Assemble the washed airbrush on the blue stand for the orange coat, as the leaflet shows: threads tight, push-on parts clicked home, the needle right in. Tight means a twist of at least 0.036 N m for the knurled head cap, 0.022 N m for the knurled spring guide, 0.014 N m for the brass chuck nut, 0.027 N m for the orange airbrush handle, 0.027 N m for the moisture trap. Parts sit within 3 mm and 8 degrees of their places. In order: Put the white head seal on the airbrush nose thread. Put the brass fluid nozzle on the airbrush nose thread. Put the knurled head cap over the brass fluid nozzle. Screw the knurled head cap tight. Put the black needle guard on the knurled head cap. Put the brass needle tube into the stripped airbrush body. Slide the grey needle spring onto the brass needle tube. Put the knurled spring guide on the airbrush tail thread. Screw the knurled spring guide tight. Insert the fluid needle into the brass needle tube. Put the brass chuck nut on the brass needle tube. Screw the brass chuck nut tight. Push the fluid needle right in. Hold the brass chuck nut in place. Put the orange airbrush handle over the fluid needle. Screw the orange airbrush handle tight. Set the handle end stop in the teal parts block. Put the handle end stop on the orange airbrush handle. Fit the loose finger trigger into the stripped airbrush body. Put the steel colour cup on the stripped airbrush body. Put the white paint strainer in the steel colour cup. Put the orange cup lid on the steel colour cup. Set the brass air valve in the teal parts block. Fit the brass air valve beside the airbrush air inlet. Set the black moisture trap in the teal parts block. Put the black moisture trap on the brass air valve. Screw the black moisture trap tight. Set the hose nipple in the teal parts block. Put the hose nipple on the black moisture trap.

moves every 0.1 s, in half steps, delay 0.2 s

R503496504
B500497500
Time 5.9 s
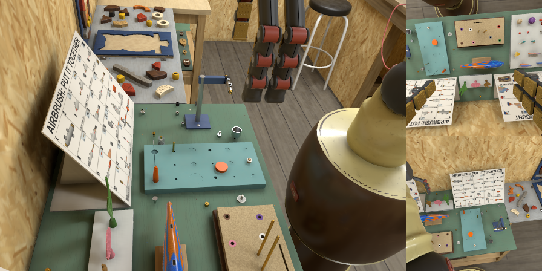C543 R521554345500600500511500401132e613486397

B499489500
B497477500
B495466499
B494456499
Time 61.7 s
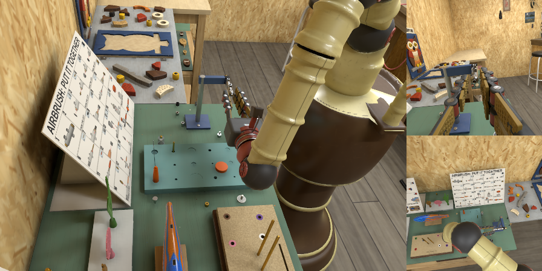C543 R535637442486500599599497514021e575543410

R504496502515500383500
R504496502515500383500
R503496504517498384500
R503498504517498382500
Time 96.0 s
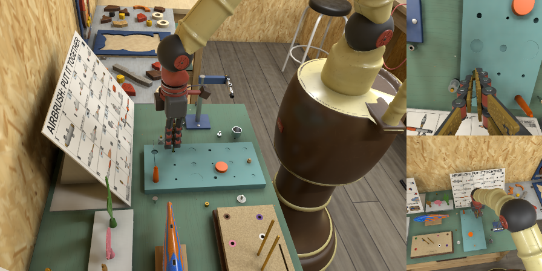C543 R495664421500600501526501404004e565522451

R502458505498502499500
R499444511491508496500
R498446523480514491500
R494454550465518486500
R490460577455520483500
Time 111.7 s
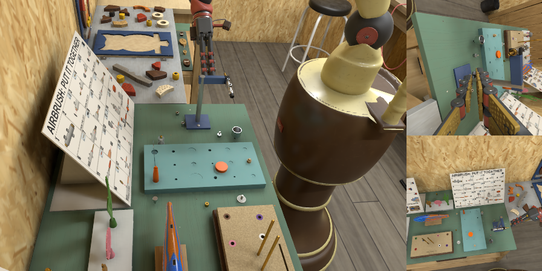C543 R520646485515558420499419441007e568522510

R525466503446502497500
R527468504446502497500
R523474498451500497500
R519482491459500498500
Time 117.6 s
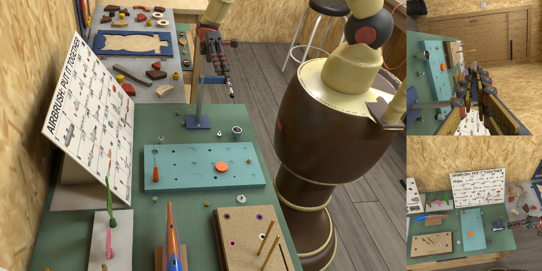C543 R529637475514500401495400499007e558542521

R502496490
R503496493
R503496493
hold
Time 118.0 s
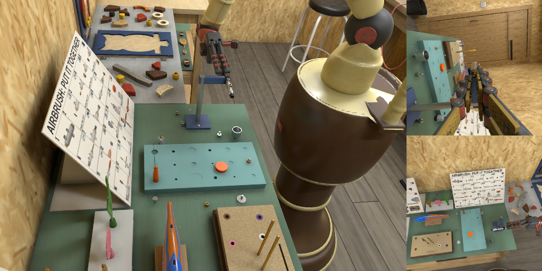C543 R529637473514500401495400499007e558541520

R503496495
hold
hold
hold
R501498498500500500509
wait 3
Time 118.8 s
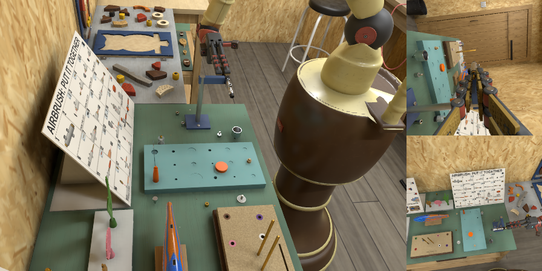C543 R529637472514500401495400499007e558541520

R504496497
R504496497
hold
hold
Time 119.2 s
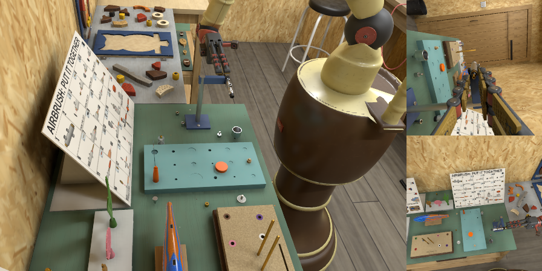C543 R529637472514500401495400499016e557541520

R500498518
R496498533502498501505
R482498534512494499500
R466498517524490496500
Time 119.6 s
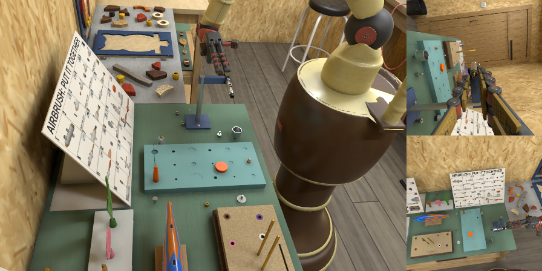C543 R529637474514500401495400499016e558541520

R442504497536486493500
R422512483545482493500
R417526474549482494500
R425538472550482497500
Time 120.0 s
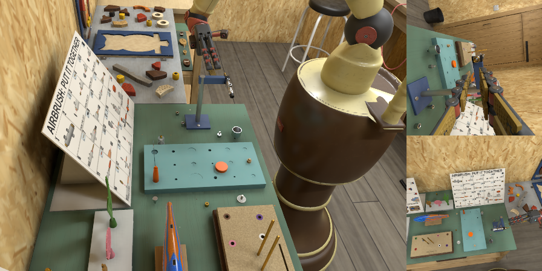C543 R520638477522517404492402481021e557539519

R441546470550484497500
R453550469552484498500
R464552468553486500500
R474552466553486500500
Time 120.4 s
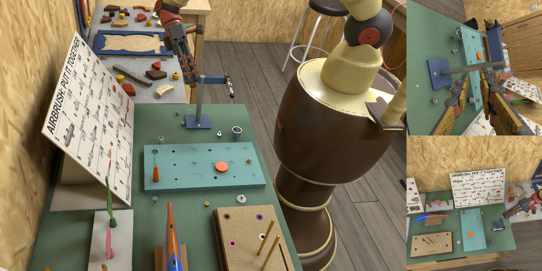C543 R505646472535547419494415448021e550537507

R481548465553486500500
R484544464555488501500
R486536463554488503500
R489526462554490503500
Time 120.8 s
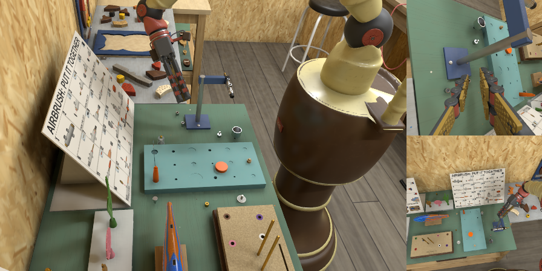C543 R499657465543572446500439420021e547536494

R486516463554490503500
R486508465553492505500
R490506473548494505500
R497508483542498504500
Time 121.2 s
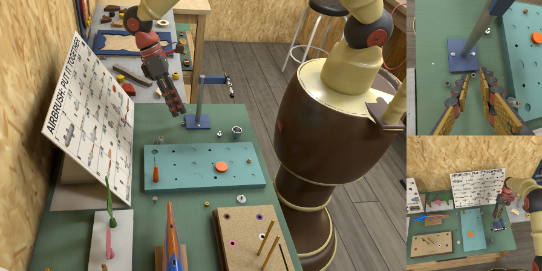C543 R496663457545587479508473404021e546535477

R507516494529500505500
R513520501516500503500
R511514505
R505504503
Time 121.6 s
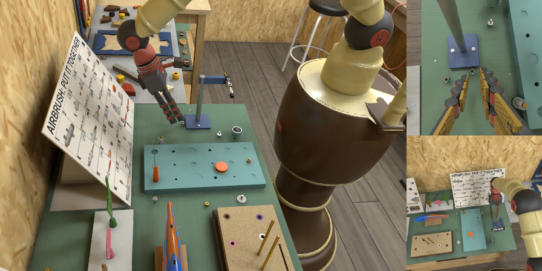C543 R496666454542591503509499400021e547535465

hold
hold
hold
hold
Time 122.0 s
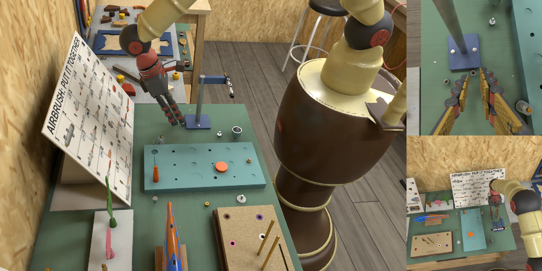C543 R496667454542591504509500400021e547536464

hold
R502496505
R501496507
hold
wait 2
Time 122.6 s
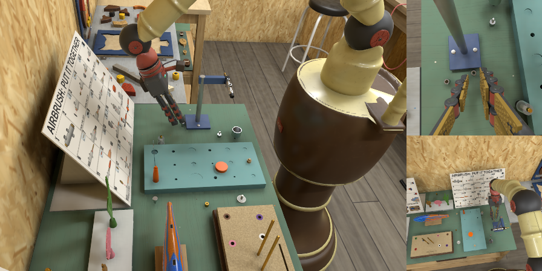C543 R496667454542591504509500400021e547536465

R505508503
R510518502
R514522502
R510516502
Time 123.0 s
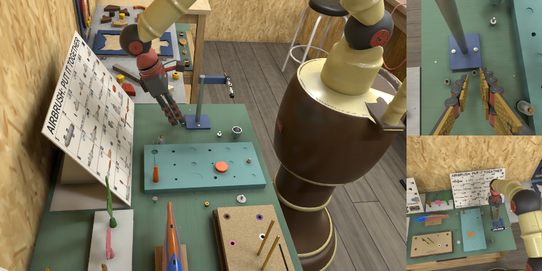C543 R497669454542591504509500400021e547536465

R507508503
hold
hold
R502496501
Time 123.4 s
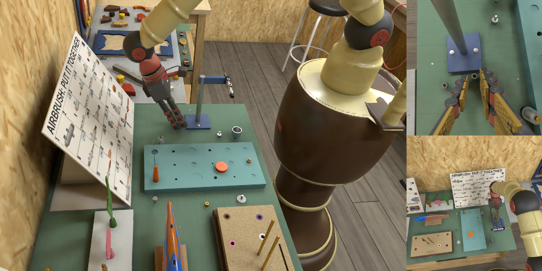C543 R498672455542591504509500400021e546538465

hold
hold
R502498501
R502498501500500500487
hold
R501498503
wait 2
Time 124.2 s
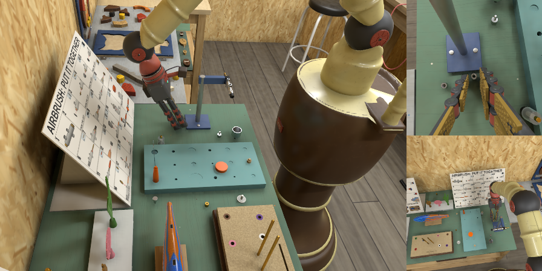C543 R498672454542591504509500400020e546538464

hold
hold
hold
R504496502500500500496
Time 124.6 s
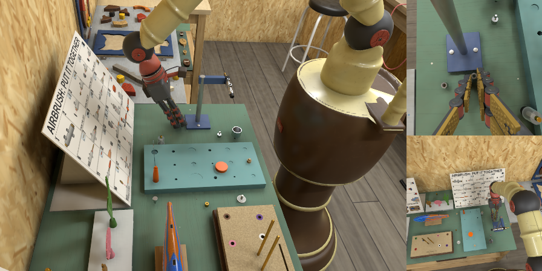C543 R498672454542591504509500400010e546538465

hold
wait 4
R493480501
R487464500497500501500
R485456504487494499500
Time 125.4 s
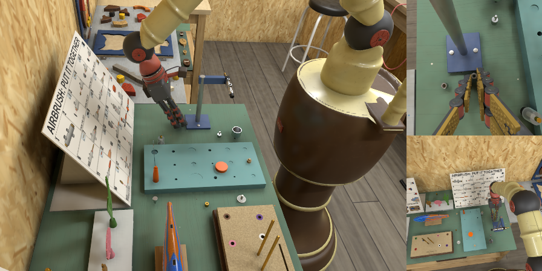C543 R498672454542591504509500400010e546538464

R493462510473488496500
R503462526458482496500
R512456541449478496500
R523448555441476499500
